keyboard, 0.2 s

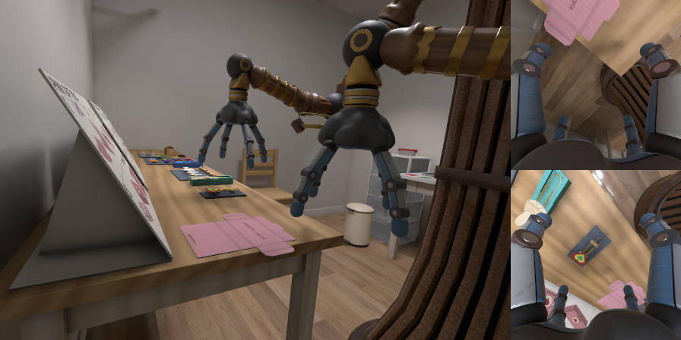R -61 88 801, 0 100 0, 48 0 -88, 195, tips 0 -110 179, 109 0 179, 0 109 179, -109 0 179. L 184 124 455, 0 100 0, -38 0 92, 195, tips 0 110 179, 110 0 179, 0 -110 179, -110 0 179. Camera 211, 1 15 99, 100 -7 0

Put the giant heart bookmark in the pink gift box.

R> f18 L> d1 f18
